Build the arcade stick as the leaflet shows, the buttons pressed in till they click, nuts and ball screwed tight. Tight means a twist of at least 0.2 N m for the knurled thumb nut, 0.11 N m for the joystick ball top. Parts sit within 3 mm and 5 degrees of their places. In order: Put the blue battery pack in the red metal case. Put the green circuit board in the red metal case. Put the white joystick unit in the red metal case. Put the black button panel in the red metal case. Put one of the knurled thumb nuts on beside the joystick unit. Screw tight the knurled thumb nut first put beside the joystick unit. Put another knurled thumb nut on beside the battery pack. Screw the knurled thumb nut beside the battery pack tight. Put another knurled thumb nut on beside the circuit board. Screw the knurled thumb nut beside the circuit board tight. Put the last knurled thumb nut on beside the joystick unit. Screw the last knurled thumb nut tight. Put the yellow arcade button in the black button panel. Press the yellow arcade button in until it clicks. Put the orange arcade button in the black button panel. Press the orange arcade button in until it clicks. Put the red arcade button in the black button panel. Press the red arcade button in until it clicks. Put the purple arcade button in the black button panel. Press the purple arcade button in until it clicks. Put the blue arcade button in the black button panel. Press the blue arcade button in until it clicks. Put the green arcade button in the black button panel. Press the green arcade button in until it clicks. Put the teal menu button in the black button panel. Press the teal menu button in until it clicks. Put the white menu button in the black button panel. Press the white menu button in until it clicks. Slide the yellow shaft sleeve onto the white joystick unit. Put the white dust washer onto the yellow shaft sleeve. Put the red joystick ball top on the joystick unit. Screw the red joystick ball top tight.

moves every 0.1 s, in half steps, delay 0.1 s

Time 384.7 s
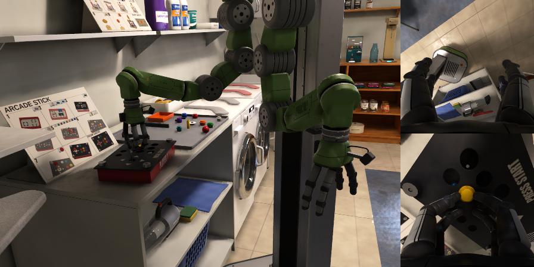C517 R433603553500600500562500421021t518481647i518518646m482518646r482483646e505555577 L575602433500600500421500438126t518574647i518426647m482426647r482574647e557568502

R501492502t500502500
Ri500498501
hold
hold
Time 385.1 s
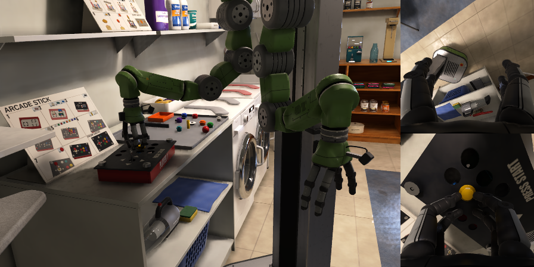C517 R433602553500600500562500422020t518483647i518518648m482518646r482483646e505555577 L574602433500600500421500438126t518574647i518426647m482426647r482574647e557568502

hold
Rt500499500i500498499
hold
R501500504
hold
Rt500501500i500498499
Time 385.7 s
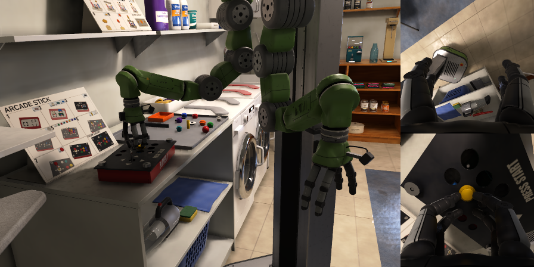C517 R433602553500600500562500422020t518482647i518518647m482518646r482483646e505555577 L574602433500600500421500438126t518574647i518426647m482426647r482574647e557568502

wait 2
R506482517t500494500i500504499m500505500r500494500
R514468535500498500500t500489500i500511499m500511500r500489500
R527478571500496500500t500488500i500513500m500512500r500488500
R538496603499494498500
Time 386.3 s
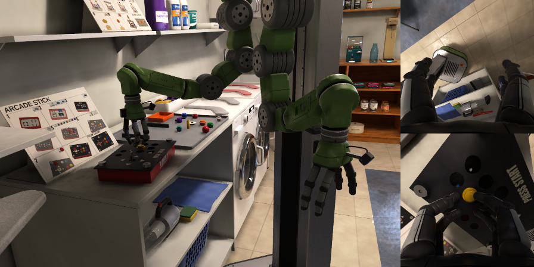C517 R436598561499600500563500422038t518473647i518526646m482526647r482474646e509554580 L574602433500600500421500438126t518574647i518426647m482426647r482574647e557568502

R544502620499492498500
R545504622502492499500
R545504624502492499500e548494523
R541504625502492499500e540490518
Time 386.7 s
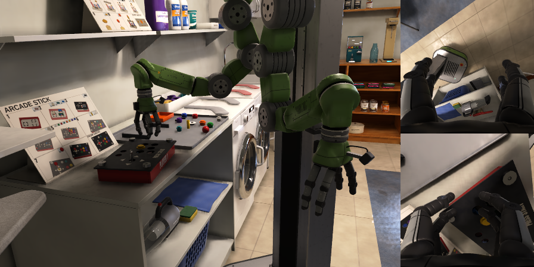C517 R444599584500600499567500426045t518469647i518530646m482531647r482470646e520554587 L574602433500600500421500438126t518574647i518426647m482426647r482574647e557567502

R535504625502494499500e524492515
R533506626502494499500e511492513 Le500502500
R536506627502492499500
R543504625504492499500
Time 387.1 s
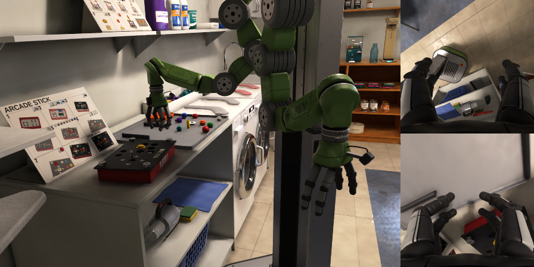C517 R452600611500600499571499429045t518469647i518531646m482531647r482470646e524552590 L574602433500600500421500438126t518574647i518426647m482426647r482574647e557567502

R555502621504492499500
R565504615502494499500
R573504608502494499500
R583504600502492499500
